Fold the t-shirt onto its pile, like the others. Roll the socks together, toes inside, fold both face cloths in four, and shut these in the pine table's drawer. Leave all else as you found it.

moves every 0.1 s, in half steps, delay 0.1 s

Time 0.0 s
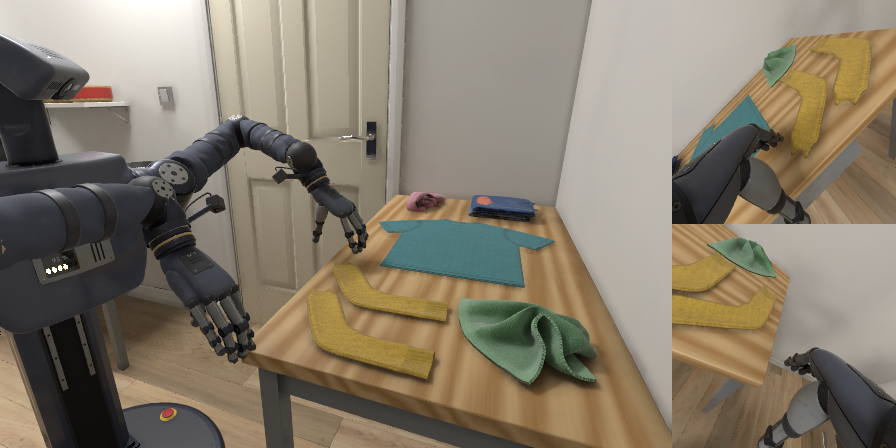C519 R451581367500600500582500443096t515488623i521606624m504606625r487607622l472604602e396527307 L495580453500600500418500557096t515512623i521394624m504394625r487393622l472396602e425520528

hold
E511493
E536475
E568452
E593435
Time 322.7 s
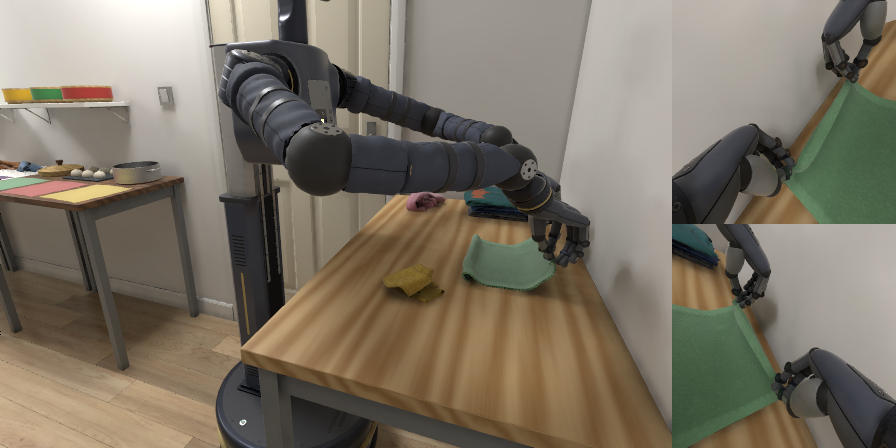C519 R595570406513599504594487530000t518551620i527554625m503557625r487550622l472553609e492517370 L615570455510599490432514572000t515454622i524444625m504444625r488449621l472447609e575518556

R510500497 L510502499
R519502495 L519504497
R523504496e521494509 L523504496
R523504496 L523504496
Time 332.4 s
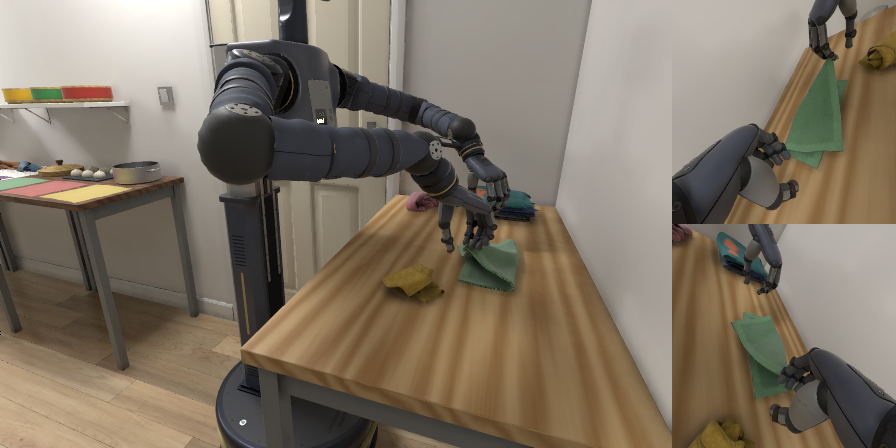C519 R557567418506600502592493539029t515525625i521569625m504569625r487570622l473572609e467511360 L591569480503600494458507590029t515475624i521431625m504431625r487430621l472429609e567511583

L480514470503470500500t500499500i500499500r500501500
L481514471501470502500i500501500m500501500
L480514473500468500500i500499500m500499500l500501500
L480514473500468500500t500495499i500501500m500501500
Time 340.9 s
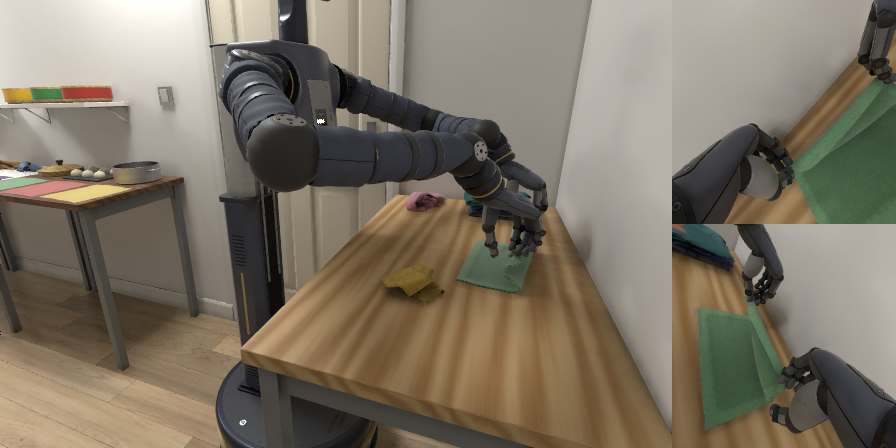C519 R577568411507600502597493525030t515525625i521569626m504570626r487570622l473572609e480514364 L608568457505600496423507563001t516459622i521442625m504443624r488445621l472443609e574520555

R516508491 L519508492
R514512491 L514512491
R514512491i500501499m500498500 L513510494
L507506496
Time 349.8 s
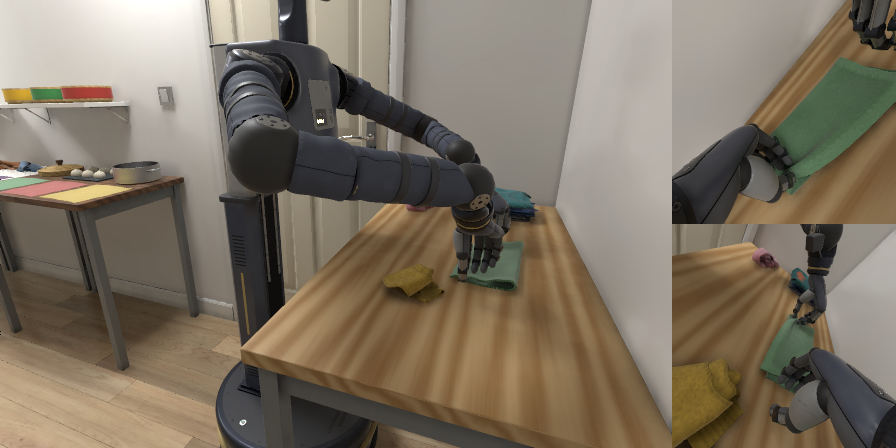C519 R559579411502600503554496584030t515525625i521569626m504569626r487570622l473572609e475515362 L591584469496600504426494567012t515466624i521439626m504439625r488438621l472437609e570525564

R509490495503496497500 L501494502499502498500t500504500i500497500m500496500r500496500l500496500
R512490495502496499500 L501488502497502497500t500503500i500497500m500497500r500497500l500497500
R513488497502496499500 L501484502497502497500
R513488497503496497500 L501484502497504497500t500503500i500497500m500498500r500498500l500498500
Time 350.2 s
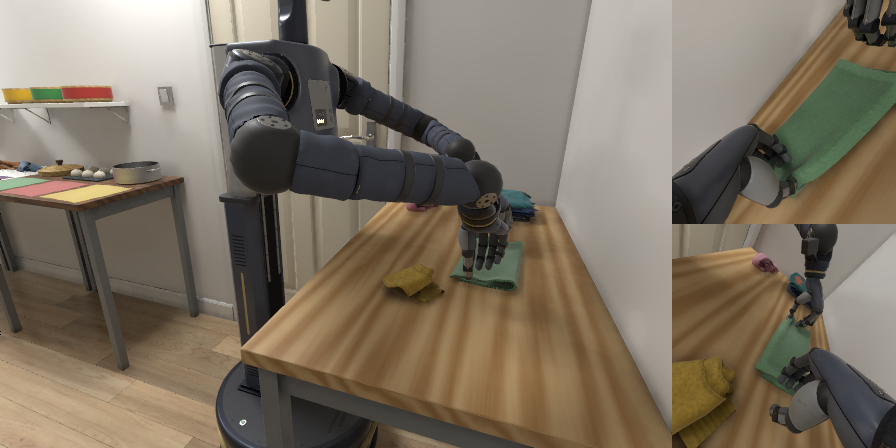C519 R561577410503600505551494586030t515525625i521569626m504569626r487570622l473572609e476515363 L591582469497600503426496567023t515472624i521434626m504434625r488433621l472431609e570524564

R513488497503496497500 L501484502497504497500
R513490497502496499500 L501484502497502497500i500499500m500499500r500499500l500499500
R507494499 L501490502
L501496502499500498500
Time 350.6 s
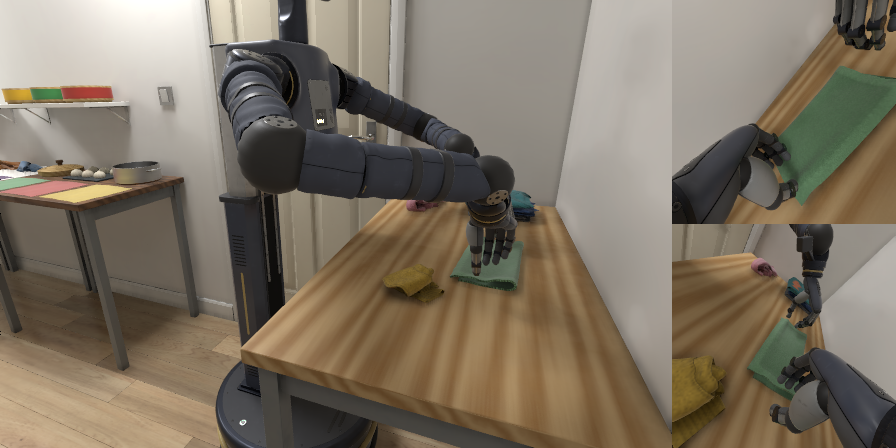C519 R564574409505600507548491587030t515525625i521569626m504569626r487570622l473572609e478515363 L591579469499600501428499569028t515475624i521432626m504432625r488432621l472430609e570523566

hold
L499500498
R501500502t500499500 L498500501
R508504509503500500500 L492492515497500500500
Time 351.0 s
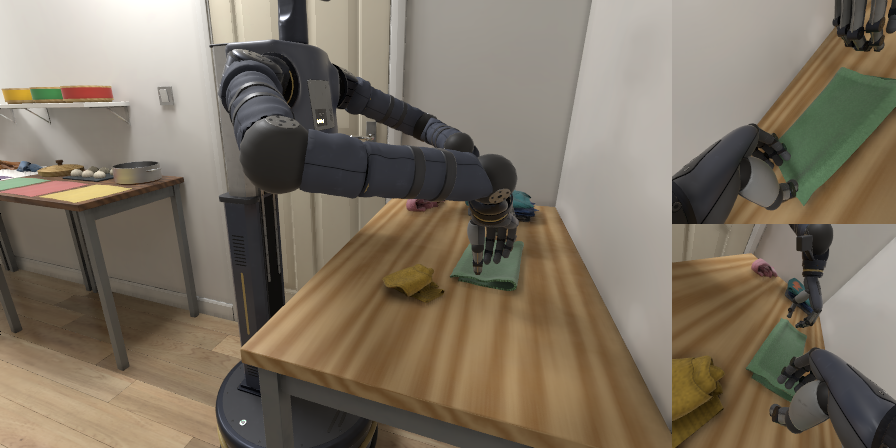C519 R564574409505600507548492587030t515525625i521569626m504569626r487570622l473572609e478515363 L592578469500600501428499569028t515475624i521432625m504432625r488431621l472430609e570523566

R514510517m500501500 L482482528495498497500
R517512520 L478478537496498495500
R518510521i500501500r500501500l500501500 L477478538496498495500
R517510520502500499500 L478480536495496497500
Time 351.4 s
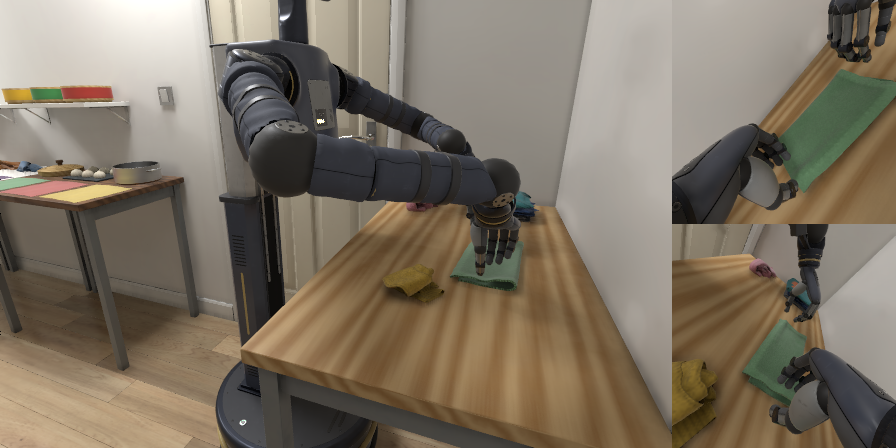C519 R567576412504600509548490587031t514524625i521569626m504570626r487570622l473572609e481516365 L589575474502600498427503568028t515475624i521432625m504432625r488431621l472429609e568522573

R515512518 L477480535495496497500
R513516515 L476482536496496495500
R509520511e514504507 L473488536496494495500e486488536
R506520508 L474490535496492495500
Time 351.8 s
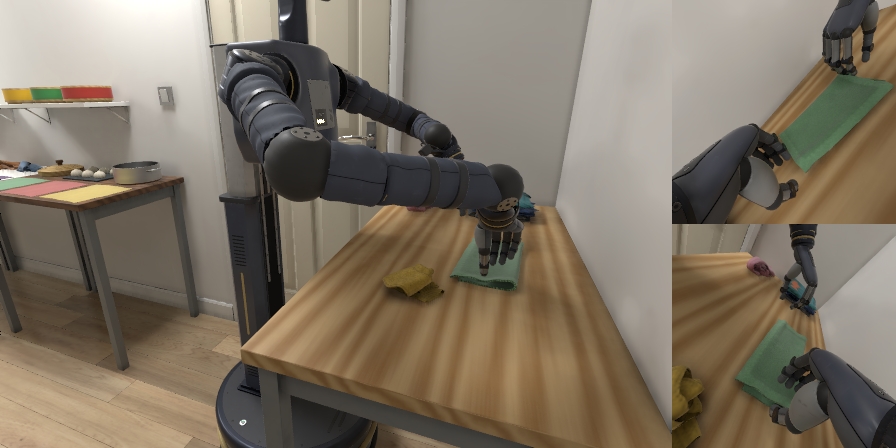C519 R570578416505599509548490587031t514524625i521570626m504570626r487571622l473573609e485519367 L584571482506600495425508566028t515475624i521432625m504432625r488431621l472429609e564520582

R506518508 L474488535496492495500
R506522508 L473488536497492497500
R506520508 L473490533497494497500
R504512505 L486494520
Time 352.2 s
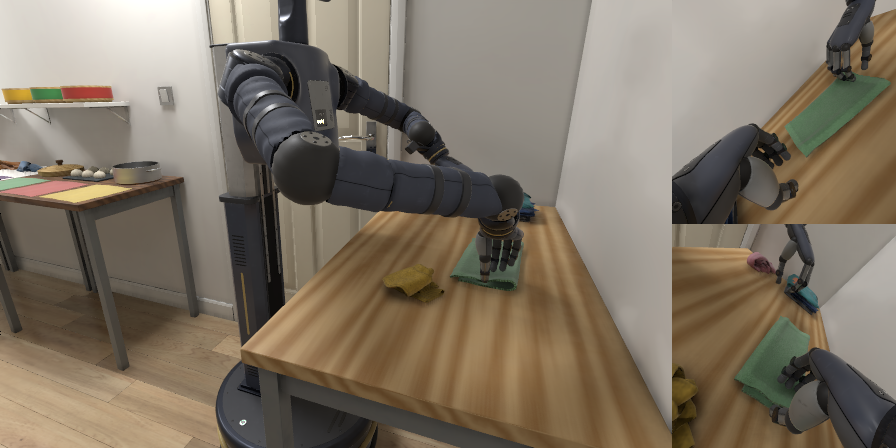C519 R572583418505599509548490587031t514524625i521570626m504570626r487571622l473573609e487520369 L578568490509599492422512561028t515475624i521432625m504432625r488431621l472429609e560519590

L495498507500498500500
hold
L500500497500500500500
hold
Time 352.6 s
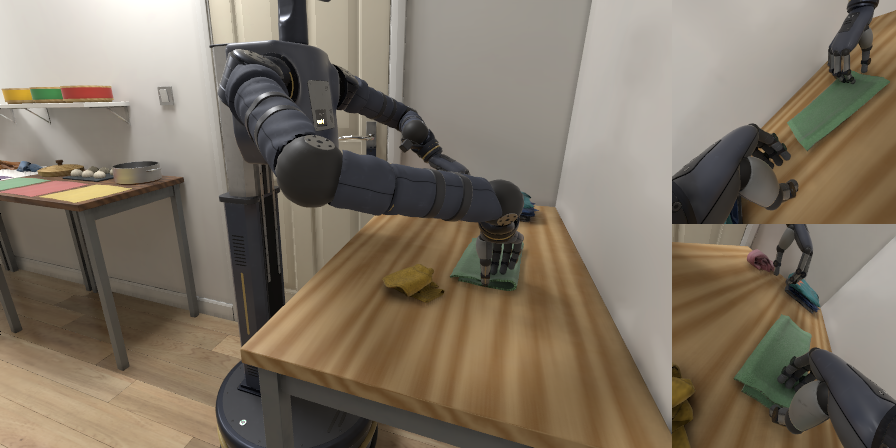C519 R572585419505599509548490587031t514524625i521570626m504570626r487571622l473573609e488521369 L576567492510599491421514559028t515475624i521432625m504432625r488431621l472429609e559518592

R498502501
R500506500
R501508502
R501506502
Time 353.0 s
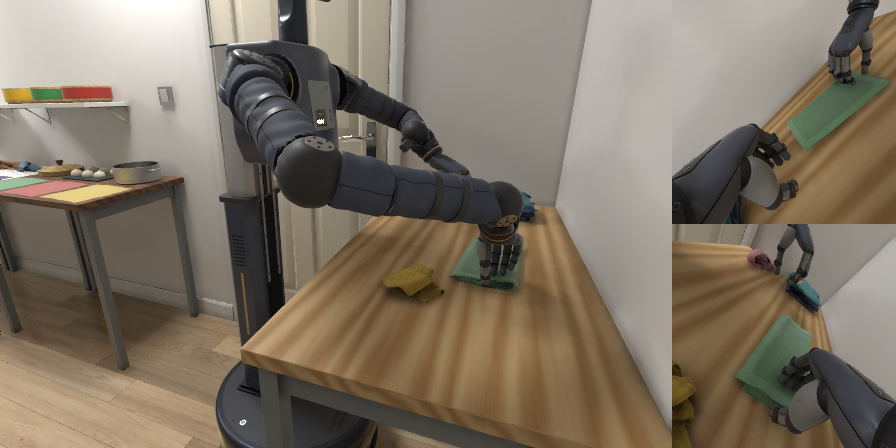C519 R572586419505599509548490587031t514524625i521570626m504570626r487571622l473573609e488522370 L576568492511599491421514560028t515475624i521432625m504432625r488431621l472429609e559518592

R500506500
R500506500m499500500
R500506500t501499500
Rm499501500
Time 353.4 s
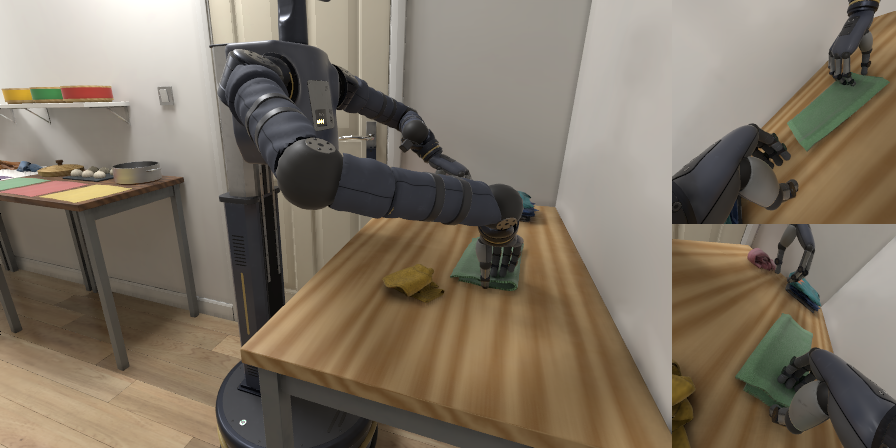C519 R573586419505599509548489587031t514524625i521570625m504570625r487571622l473573609e488522370 L576567492511599491421514560028t515475624i521432625m504432625r488431621l472429609e559518592

R500506500
hold
Rt501499500m500501500
hold
Rt501500500r500497500l500497500
R500506503t501506499i500497499m500499500r500494500l500494500
Rt501511498i500494499m500497500
R501504504t501515496i500492498m500497499
Rm500497500r500498500l500498500
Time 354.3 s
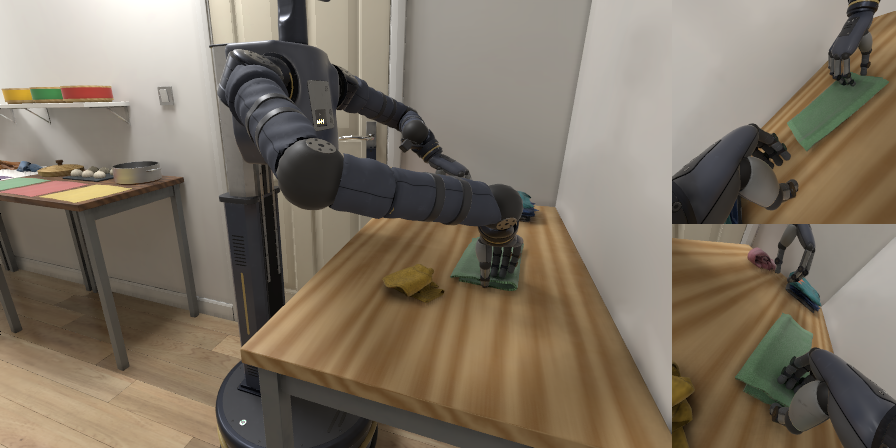C519 R573587419505599509548489587025t515528624i521568625m504569625r487566622l473568609e488522370 L576567492511599491421514560028t515475624i521432625m504432625r488431621l472429609e559518592

R500504503t500507498i500494499m500498500r500498500l500498500 L500500500
R500506503m500498500
R501506504t500502500r500498500l500498500
Rt500503500i500497499m500498500r500498500l500498500
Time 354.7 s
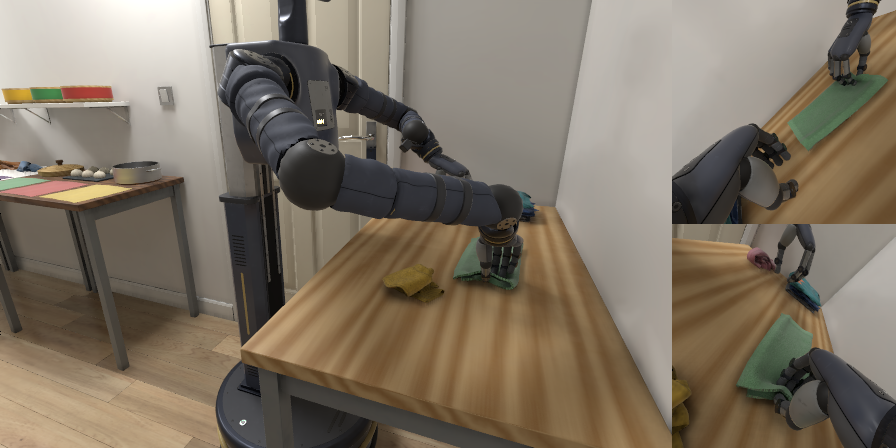C519 R573587420505599509548489587010t516538621i521563624m504565624r487564622l473566609e489523370 L576567492511599491421514560028t515475624i521432625m504432625r488431621l472429609e559518592

R500506503i500497500r500498500
R501506504t500504500i500497500m500498501r500498500l500498500
R501506504
R501506504t501505498i500497499m500498500r500498500l499498500
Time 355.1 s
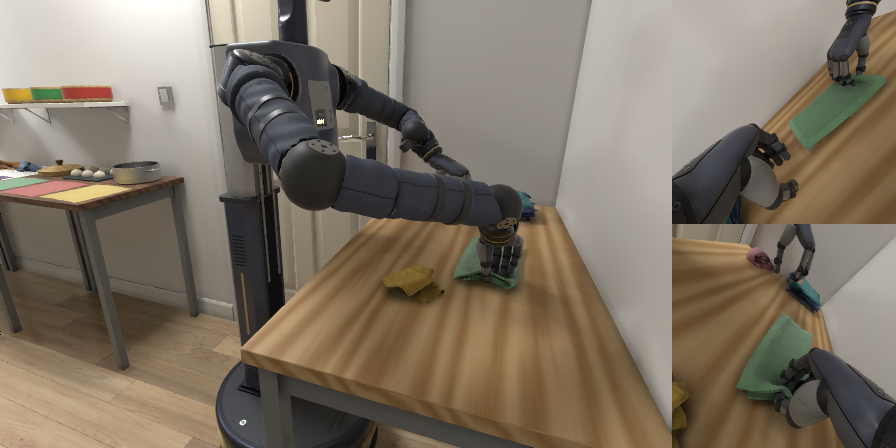C519 R574587421505599509548489587008t516539622i521560624m504563624r487561622l473564609e489523371 L576568492511599491421514560028t515475624i521432625m504432625r488431621l472429609e559518592

R501508504t501506498i499496499m500498500r500498500l499497500
R501508504r500498500
R501506504
R501506504
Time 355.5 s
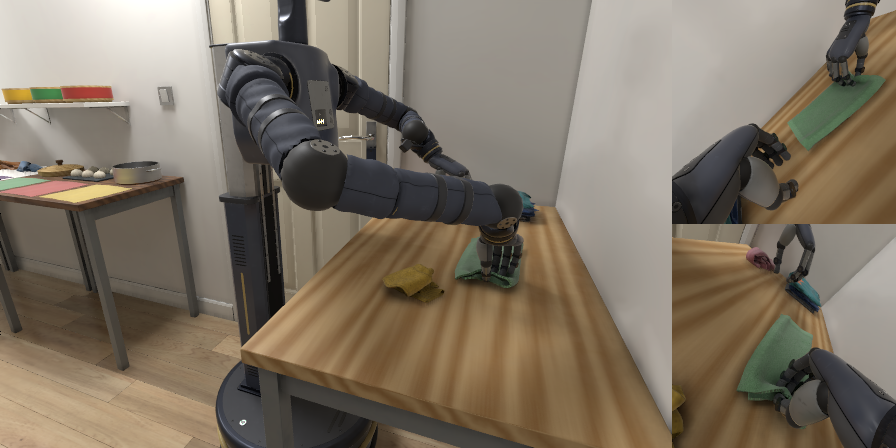C519 R574587421505599509548489587006t516539622i521559624m504561624r487558621l472561609e490523371 L576568492511599491421514560028t515475624i521432625m504432625r488431621l472429609e559518592

Ri500496499m500499500
Rt500507498
hold
hold
Rl500499500
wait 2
R503494503498500501500
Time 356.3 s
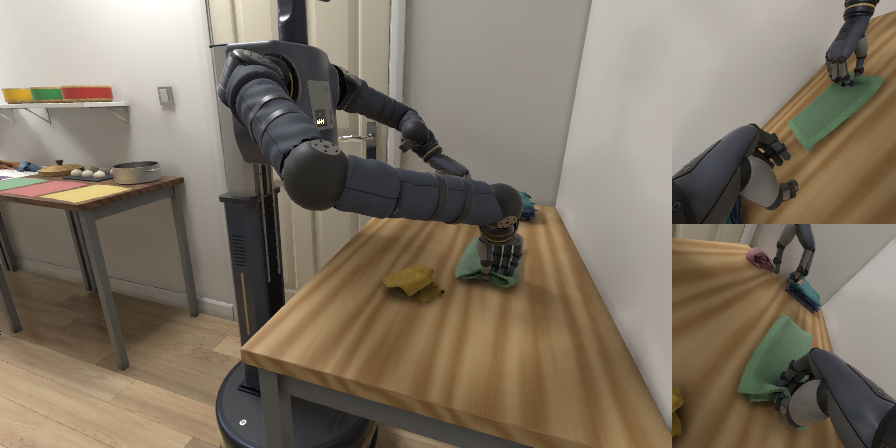C519 R574587422505599509548489587006t516539622i521559624m504560624r487557621l472559609e490523371 L576567492511599491421514560028t515475624i521432625m504432625r488431621l472429609e559518592

R505486506495500504500
R506480508494500505500m500499500r500499500
R504476507495500504500t501507498
R502474506494500502500i500495499m500498500
